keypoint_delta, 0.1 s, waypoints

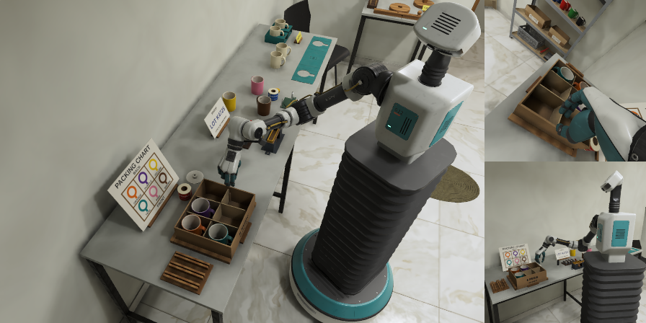R -27 1079 909, -1 100 0, -36 0 -93, 19, tips 15 30 125, 24 63 126, 7 63 125, -10 40 66, -21 39 60. Base. Camera 1227, 1 73 68, 100 -1 0

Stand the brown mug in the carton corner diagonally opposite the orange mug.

R503501542493499508511500495t500500500i500500500m499500499r500500499l500500500 B500500500
